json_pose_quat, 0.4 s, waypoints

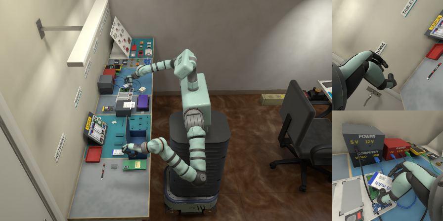R 527 -544 43, 37 38 -85, 63 -77 -7, 26, tips 13 11 91, 14 62 92, 6 37 56. L 430 401 271, 56 5 -83, -82 17 -54, 12, tips 15 -22 90, 14 -56 92, 6 -37 62. Base. Camera 233 1373 1450, -1 -75 -66, -100 2 0
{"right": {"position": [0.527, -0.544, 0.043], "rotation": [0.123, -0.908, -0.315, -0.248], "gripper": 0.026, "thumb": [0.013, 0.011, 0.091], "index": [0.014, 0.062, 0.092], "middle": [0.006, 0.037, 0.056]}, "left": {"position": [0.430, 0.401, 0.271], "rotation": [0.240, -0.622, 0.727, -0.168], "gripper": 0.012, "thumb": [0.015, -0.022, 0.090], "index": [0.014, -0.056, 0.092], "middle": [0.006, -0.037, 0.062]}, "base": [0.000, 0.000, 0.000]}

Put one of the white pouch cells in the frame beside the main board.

{"right": {"position": [0.540, -0.503, 0.039], "rotation": [0.056, -0.940, -0.185, -0.280], "gripper": 0.010, "thumb": [0.013, 0.013, 0.090], "index": [0.015, 0.057, 0.090]}, "left": {"gripper": 0.011, "index": [0.015, -0.055, 0.092], "middle": [0.006, -0.037, 0.061]}}
